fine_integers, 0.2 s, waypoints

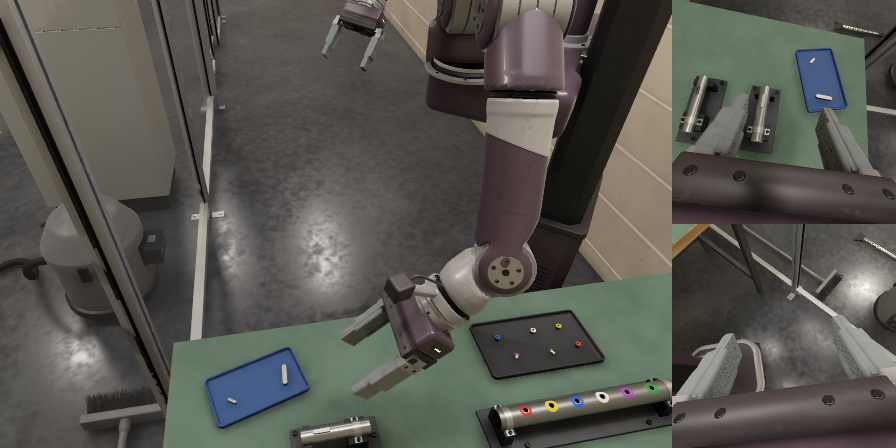R 401 -30 274, 9 67 -73, 100 -4 9, 94. L 22 609 160, 56 47 -69, 64 -77 0, 70. Camera -131 930 693, 38 -66 -65, -86 -50 0
40118,-3031,27397,-18193,-18202,-8054,9400,2175,60868,15987,-25002,-9079,-10746,7018

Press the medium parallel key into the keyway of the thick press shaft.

done
